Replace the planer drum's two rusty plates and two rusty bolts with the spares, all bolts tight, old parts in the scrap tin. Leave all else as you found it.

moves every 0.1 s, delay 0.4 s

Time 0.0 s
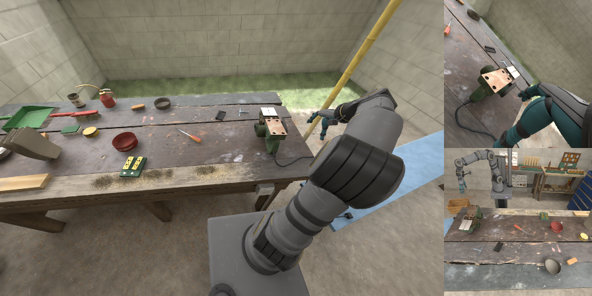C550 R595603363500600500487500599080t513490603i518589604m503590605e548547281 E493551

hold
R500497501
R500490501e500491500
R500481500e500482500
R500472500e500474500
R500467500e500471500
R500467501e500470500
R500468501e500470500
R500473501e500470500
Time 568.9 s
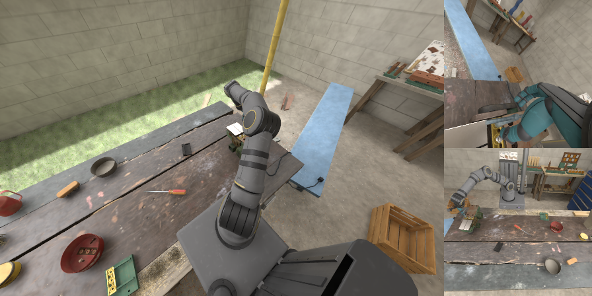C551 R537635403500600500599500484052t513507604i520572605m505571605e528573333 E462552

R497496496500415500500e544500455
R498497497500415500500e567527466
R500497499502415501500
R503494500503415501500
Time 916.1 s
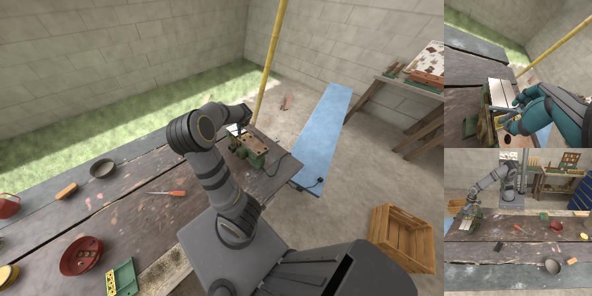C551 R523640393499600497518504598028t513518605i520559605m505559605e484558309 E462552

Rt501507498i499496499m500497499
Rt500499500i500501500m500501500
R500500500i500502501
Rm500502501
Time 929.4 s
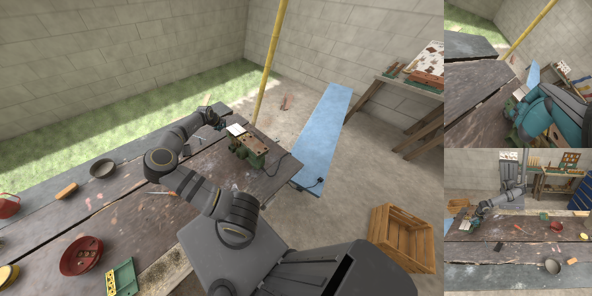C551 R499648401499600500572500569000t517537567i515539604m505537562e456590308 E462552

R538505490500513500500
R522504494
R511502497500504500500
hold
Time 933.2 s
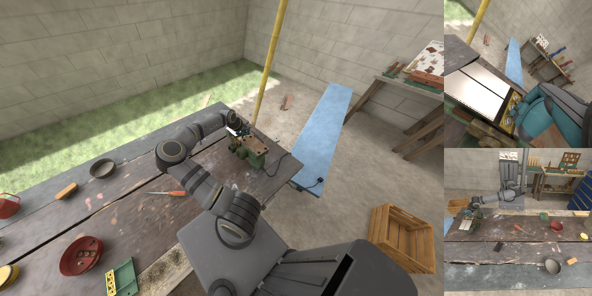C551 R528652394500600500591500541000t517537567i514540605m505537562e461592317 E462552

hold
R498501504i500502501
R499496502
R501491499
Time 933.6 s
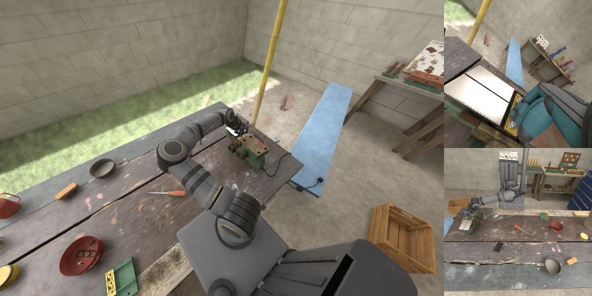C551 R526652397500600500591500541000t517537567i515539604m505537562e461593318 E462552

R506485492
R510483485
R509487486i500499500
R506493490
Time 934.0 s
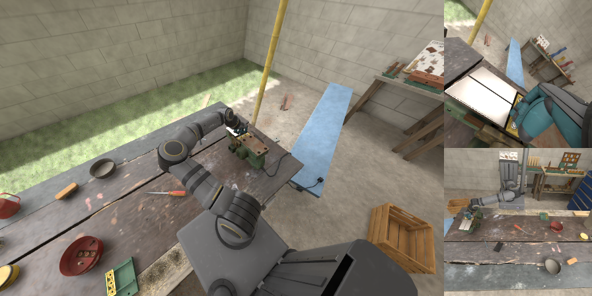C551 R525652398500600500591500541000t517537567i515540605m505537562e462594319 E462552

R503497496
hold
hold
R501501500
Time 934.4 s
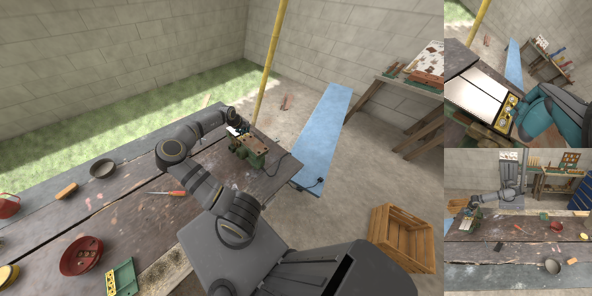C551 R528648394500600500591500541000t517537567i515541605m505537562e461591317 E462552

R502506498
R503512497
R503512497
hold
hold
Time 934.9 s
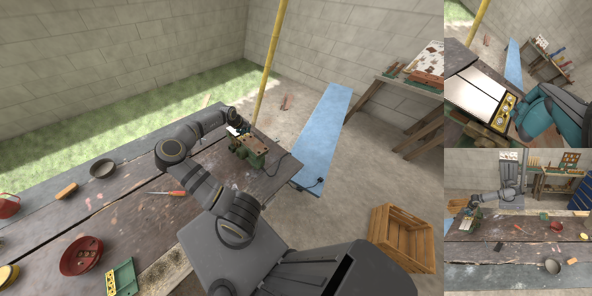C551 R528648394500600500591500541000t517537567i515539604m505537562e461590316 E462552

hold
R500500500
hold
hold
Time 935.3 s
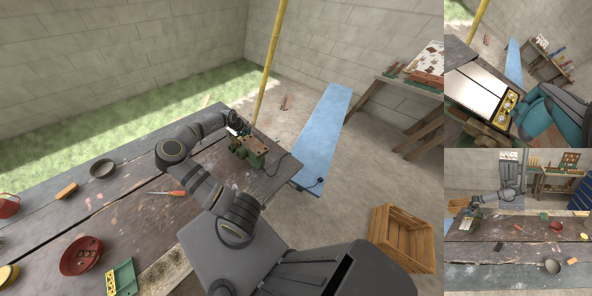C551 R529651393500600500591500541000t517537567i515539604m505537562e461591317 E462552

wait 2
R500501500
R500502500
hold
R500503500
hold
R500500500
Ri499502501
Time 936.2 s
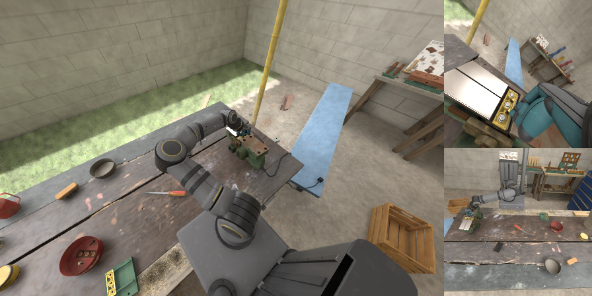C551 R529651393500600500591500541000t517537567i515539604m505537562e461591317 E462552

hold
hold
Ri499502501
Ri500501500
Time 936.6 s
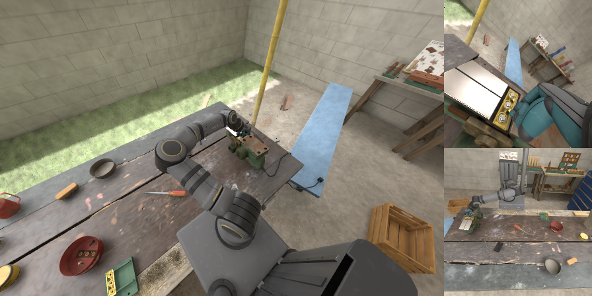C551 R529652393500600500591500541000t517537567i515539604m505537562e461591317 E462552

R500500501i500502500
R499500503i500501500
R496499507499501499500i500502501
R494499510i500501500
R493500512
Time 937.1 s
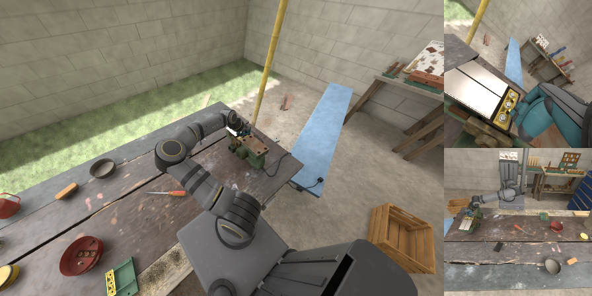C551 R529651393500600500591500541000t517537567i515540604m505537562e461591316 E462552

R493502512500500500500
R493504511
R494503509i500501500
hold
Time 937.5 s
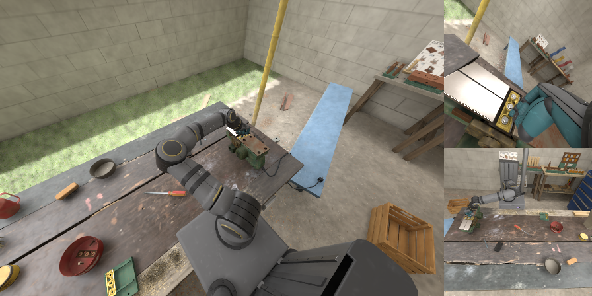C551 R528651395501600499591500541000t517537567i515539604m505537562e461592317 E462552

R498498503i500501500
R500492501i500501500
R504488495
R509486487
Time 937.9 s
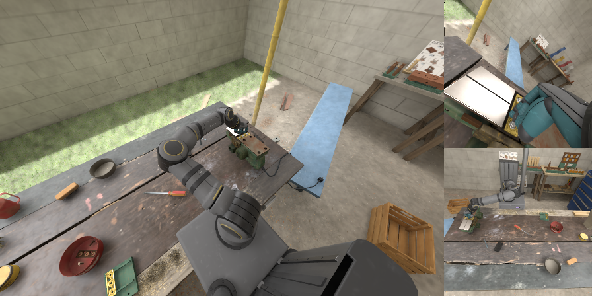C551 R525652398500600500591500541000t517537568i515537604m505537562e462593318 E462552

R510489484i500501500
R508493488
hold
hold
